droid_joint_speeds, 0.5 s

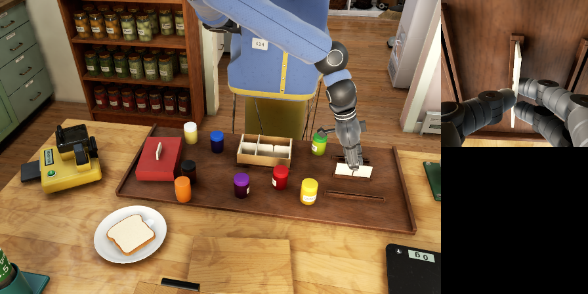R joints 121 -3 -115 100 -40 22 18, 634 328 931, -2 31 -95, -100 -5 1, 0, tips 0 -9 174, 15 11 176, -15 11 177. Torso joints 565. Base. Camera 1587 163 1714, -76 -21 -62, -24 97 -3

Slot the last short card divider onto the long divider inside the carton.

[0.14, 0.11, 0.11, 0.10, -0.16, 0.05, 0.34, 1.00, 0.000, 0.000, 0.000, 0.000, -0.004, -0.001, 0.000, -0.003, -0.001, -0.002, 0.000, 0.000, 0.000]
